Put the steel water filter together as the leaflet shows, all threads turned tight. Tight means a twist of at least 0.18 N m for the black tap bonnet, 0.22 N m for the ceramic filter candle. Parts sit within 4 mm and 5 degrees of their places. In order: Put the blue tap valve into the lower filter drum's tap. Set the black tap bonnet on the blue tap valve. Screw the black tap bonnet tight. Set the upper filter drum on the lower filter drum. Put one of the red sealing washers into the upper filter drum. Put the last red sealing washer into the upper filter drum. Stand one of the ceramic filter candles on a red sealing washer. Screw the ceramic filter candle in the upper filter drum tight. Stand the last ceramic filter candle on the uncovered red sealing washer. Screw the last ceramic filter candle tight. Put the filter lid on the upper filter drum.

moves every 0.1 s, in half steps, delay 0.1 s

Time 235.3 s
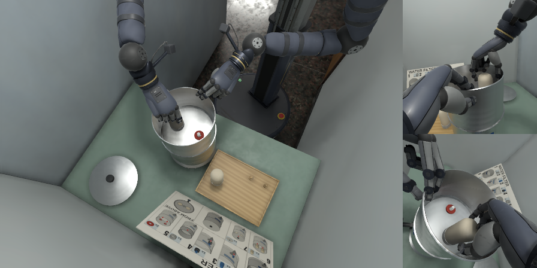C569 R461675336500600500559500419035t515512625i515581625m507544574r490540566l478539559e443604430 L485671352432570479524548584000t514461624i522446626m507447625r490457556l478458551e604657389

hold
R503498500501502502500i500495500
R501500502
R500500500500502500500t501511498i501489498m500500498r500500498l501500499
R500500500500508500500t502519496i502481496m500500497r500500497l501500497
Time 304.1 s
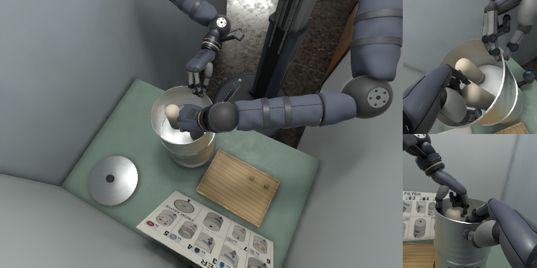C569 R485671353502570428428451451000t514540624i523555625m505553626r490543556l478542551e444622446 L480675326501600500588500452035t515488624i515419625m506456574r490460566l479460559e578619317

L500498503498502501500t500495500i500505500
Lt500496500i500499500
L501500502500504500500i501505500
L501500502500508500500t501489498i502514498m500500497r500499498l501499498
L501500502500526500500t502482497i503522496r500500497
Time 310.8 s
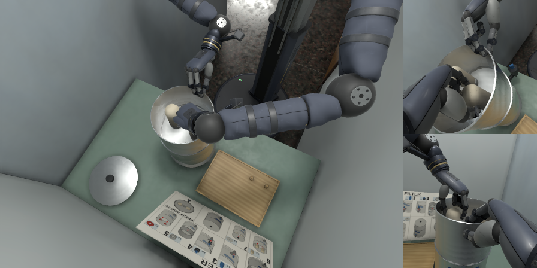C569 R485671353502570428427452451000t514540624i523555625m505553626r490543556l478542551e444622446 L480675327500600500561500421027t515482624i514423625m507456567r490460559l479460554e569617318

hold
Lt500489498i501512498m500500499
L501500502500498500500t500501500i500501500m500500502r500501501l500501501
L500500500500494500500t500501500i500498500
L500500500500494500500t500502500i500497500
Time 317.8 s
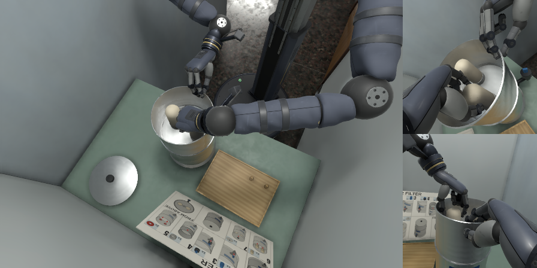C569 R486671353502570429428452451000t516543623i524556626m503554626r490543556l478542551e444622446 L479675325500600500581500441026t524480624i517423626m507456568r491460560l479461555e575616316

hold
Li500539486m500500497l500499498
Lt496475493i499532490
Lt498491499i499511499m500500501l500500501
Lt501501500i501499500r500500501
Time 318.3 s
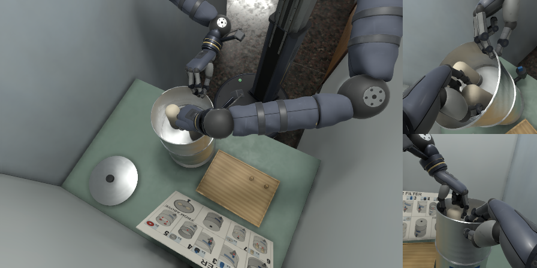C569 R486671353502570428428452451000t516543623i524556626m503554626r490543556l478542551e444622446 L480675326499600500577501436025t521480624i517424626m507456564r491459557l479460552e574616316

Lt502502500i503498500
Lt501503500i502498500
Rt502517493 Lt500504500i501497500
Lt496507500i499496500m500500504r500500502l500500502
Lt495505500i498496500m500500506
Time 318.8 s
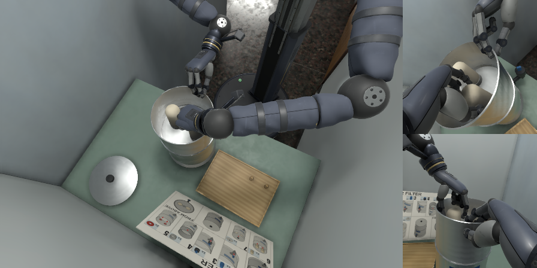C569 R486671353502570428428451451000t516543623i524556626m503554626r490543556l478542551e444622446 L480675326499600500576500435031t523484624i519419626m507456566r491459558l479460553e574616316

Lt494503500i497500500m500500506r499499504
Lt494502500i497503500m500500504r499500504l500500502
Lt495502500r500500503
Lr500500502l500500502
Lm500500501r500500502
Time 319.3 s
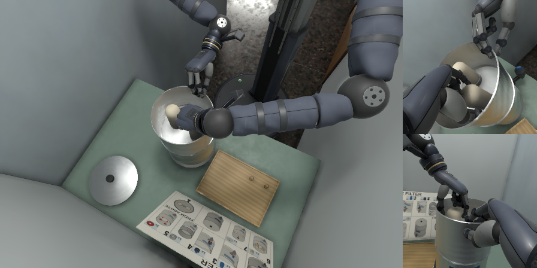C569 R486671353502570428428451451000t516543623i524556626m503554626r490543556l478542551e444622446 L480675326499600500576500435035t515488625i515418626m507456573r490459564l478460556e574616316

Rt501513495i498492497m502489493 Ll500500502
Rt500504498i499497499m501496498
Rt500499500i500501500m500501500 Lt499501499r500500501l501500501
Rt500498500i500502500m499502500 Lt500501499
Rt500497500i500503500m499503500 Ll501501501
Rt500497500i500504500m499503500
Rt499486501i500511500m500514499r500499502l500499501 Lt501501500
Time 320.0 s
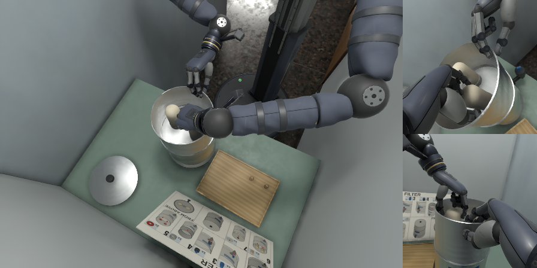C569 R485671353501570428428451451004t516539623i524559626m503557627r490543556l478542551e444622446 L480675326499600500576500435035t513488624i515419626m507456574r490459566l479461559e574616316

Rt499486501m502512498r500498506l501498505
Rr500499504l500499504 L500500500
Rm503502500l500499503 Lt501500501
Rr500500502l500500502
Ri499500499
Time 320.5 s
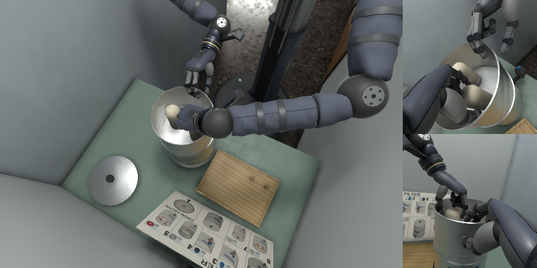C569 R485671353501570428428451451030t515525624i524570626m505570625r490541561l478540556e444622446 L480675326499600500576500435036t514488624i515419626m507456574r490459566l479461560e574616316

Rr500500502l500500502
Rr500500502
Rr500500502l500500502
Rl501500501
Rr500499501l501500501
R500498500r500499501 L500496500
R500486500r500499501 L500482500
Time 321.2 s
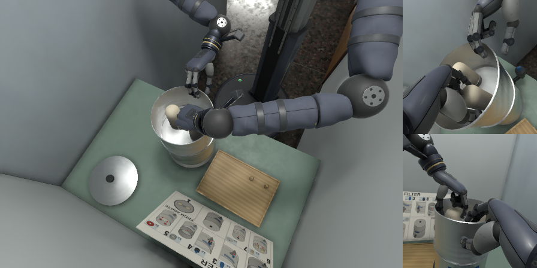C569 R485671353501570428428451451030t515524624i523570625m506570626r490541565l479539559e444622446 L480675326499600500576500435036t515488625i515419626m507456574r490459566l479461560e574616316

R500474500 L500464500
R500464500e488482497 L501452502
R500462500e488480494 L501448502
R501468502 L500456500
R500476500 L500468500
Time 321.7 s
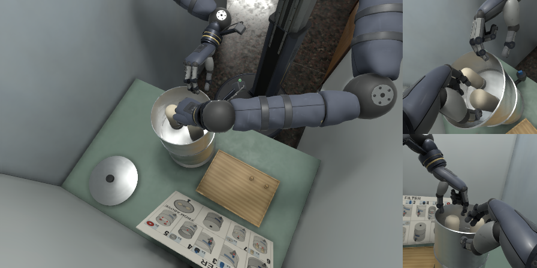C569 R485664353501570428428451451030t515524624i523570625m506570626r490540566l479539559e442619446 L480665326499600499576500435036t515488625i515419626m507456574r490459566l479461560e575613314

R500488500 L500482500
L500494500
hold
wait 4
R500502500
hold
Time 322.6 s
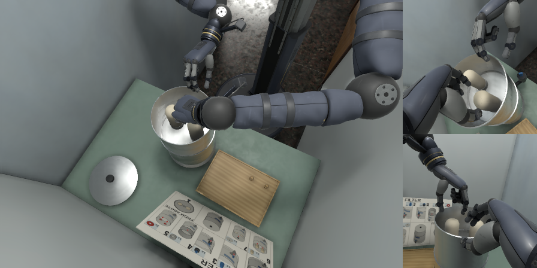C569 R485661353501570428428451451030t515524624i523570625m506570626r490540566l479539559e441618446 L480661326499600500576500435036t515488625i515419626m507456574r490459566l479461560e575611313

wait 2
Rt500499501i500501501m500499499
Rt500491502i499510503m500491494
Rt500479502i496523502m499478477
Rt501471499i496529498m500477462
Rt501473497i495524496m501487463
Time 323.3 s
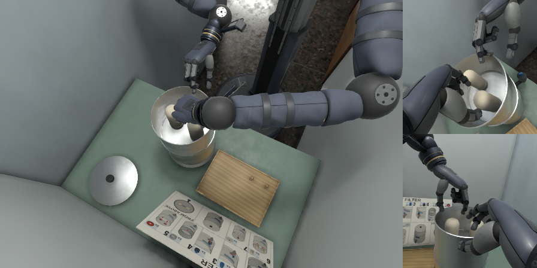C569 R485662353501570428428451451045t515510626i521587628m505552609r490540566l479539559e441618446 L480661326499600500576500435036t515488625i515419626m507456574r490459566l479461560e575611313

Ri495513497m501498477
Rm500498490
Rm500499494
hold
hold
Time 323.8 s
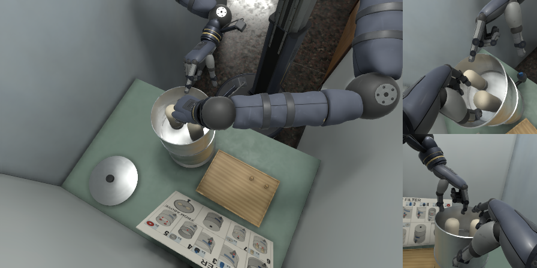C569 R485662353501570428428451451071t515488623i515605624m506543576r490540566l479540559e441618446 L480661326499600500576500435036t515488625i515419626m507456574r490459566l479461560e575611313

Le497524512
Le496544524
Le494550528
Le489546529
Le486546531
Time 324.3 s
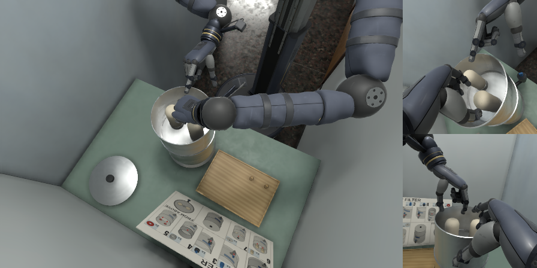C569 R485662353501570428428451451071t515488623i515605624m506544575r490540566l479539559e442618446 L480661326499600500576500435036t515488625i515419626m507456574r490459566l479461560e575619317

Le486546534
Le483544536
R500498500 Le479542539
Le482530529
hold
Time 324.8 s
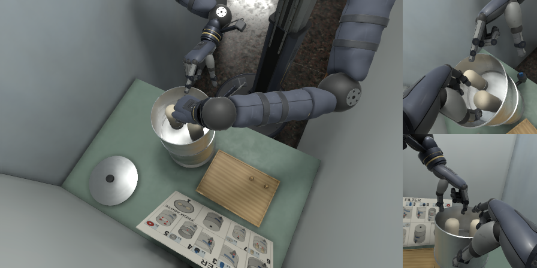C569 R485661353501570428428451451071t515488623i515605624m506544575r490540566l479539559e441618446 L480661326499600500576501435036t515488625i515419626m507456574r490459566l479461560e571631327

hold
hold
Re505518516
Re516546541
R501500502e528564556
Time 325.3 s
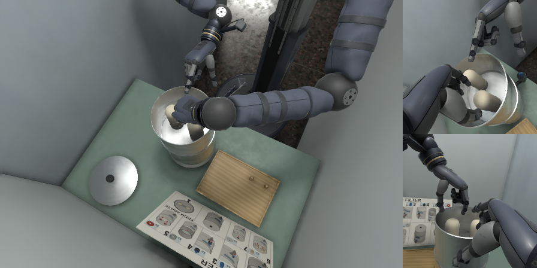C569 R485661353501570428428451451071t515488623i515605624m506544575r490540566l479539559e442619447 L480662326499600500576500435036t515488625i515419626m507456574r490459566l479461560e570632328

Re535566559
Re540564555
Re546560553
Re554558550
Re558554546
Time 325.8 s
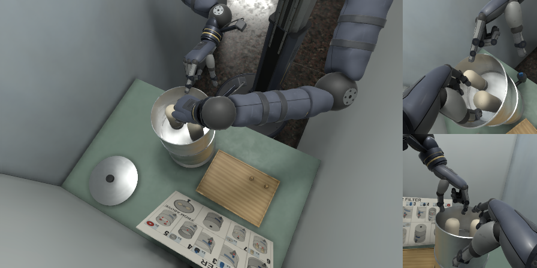C569 R485661353501570428428451451071t515488623i515605624m506544574r490540566l479540559e451636462 L480661326499600500576500435036t515488625i515419626m507456574r490459566l479461560e570632328

Re563552542
Re569548537
Re575546535
Re579542530
Re584538526
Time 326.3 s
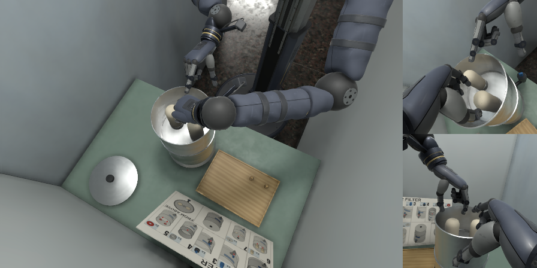C569 R485661353501570428428451451071t515488623i515605624m506544574r490540566l479540559e469650473 L480661326499600500576500435036t515488625i515419626m507456574r490459566l479461560e570632328

Re587532521
Re591528516
Re574520511
hold
R500500500
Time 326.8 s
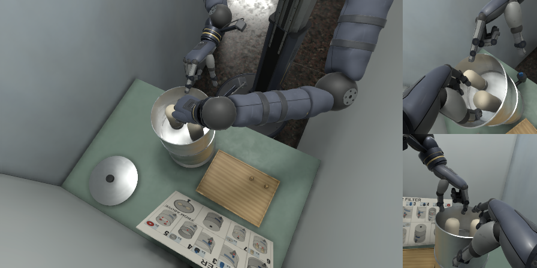C569 R486661353501570428428451451071t515488623i515605624m506544574r490540566l479540559e491658478 L480661326499600500576500435036t515488625i515419626m507456574r490459566l479461560e570632328

hold
hold
R485486507t500501500i500495501 L505484509505494506500
R467468516503502500500t500509501i500485501 L509470518511486514500
R446446524511508501500t500514501i500484501 L512466519517476525500
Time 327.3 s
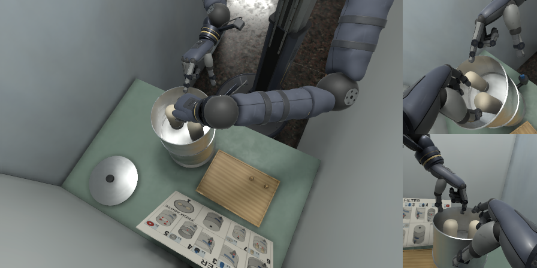C569 R483660354501570428427451451068t516489623i515601625m506544574r490540566l479539559e491658478 L480659327496600502578504438036t515488625i515419626m507456574r490459566l479461560e571633328

R430430531517516502500t500515501i500487500 L512470519520468533500
R422420533525522503500t500513500 L512474516519464538500
R418418535532526503500t500512500i500494500e447482438 L514476515518462539500
R418418538534526502500t500506500i500495500e444474427 L516476518515460539500e571548572
R415418540531524501500t499500500i500499500e443468430 L516476521511458537500e563548585
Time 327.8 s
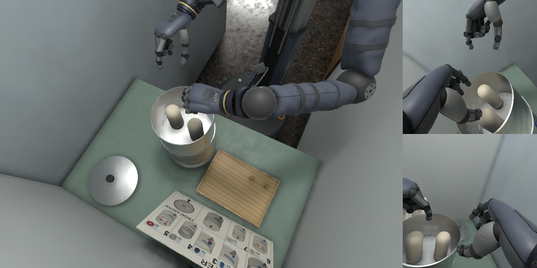C569 R463641363488583446420459455038t516511624i515583625m506544574r490540566l479539559e478654471 L482651332462592511586539467035t515488625i515419626m507456574r490459566l479461560e588642338

R413420547521518501500t500505500i500494500m500500499e441466452 L521468527506454531500e557544593
R412424553510510500500t500502500i500498500m501500500e439464486 L526460530504452522500e543540598
R412430563497498500500t500505500i500494500m500500499 L536454533503456508500e518532589
R414442572486488501500t500499500i500501500m500500501 L544454531504462492500
R424470589474480500500t500499500 L540464522505478486500
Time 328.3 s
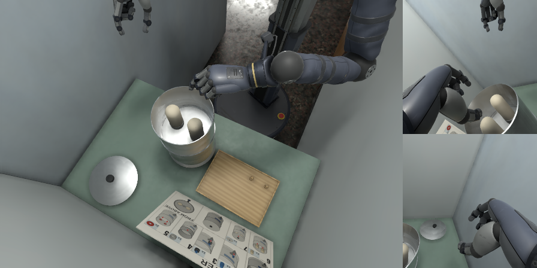C569 R439621377484588455417464458031t515515624i515577625m506544574r490540566l479539559e462645464 L490641339444583495583556505035t515488625i515419626m507456574r490459566l479461560e601653362

R444498601469474499500 L530478512503494488500
R479532594469474499500e560486696 L516490505
R510558578470478498500i500501500m500500499e589480674
R525568562478484497500e593478633
R528564549486490498500e581476594
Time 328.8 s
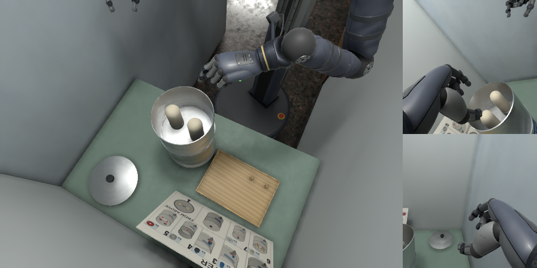C569 R432626400498573432426453452034t515513624i515580625m506544574r490540566l479540559e471641509 L495636342450586494586551511035t515488625i515419626m507456574r490459566l479461560e601654365

R524554534492494499500e559480560
R517540522e538486536
R509522511499498498500e521494517 L499500498
R502508503e506498505
hold
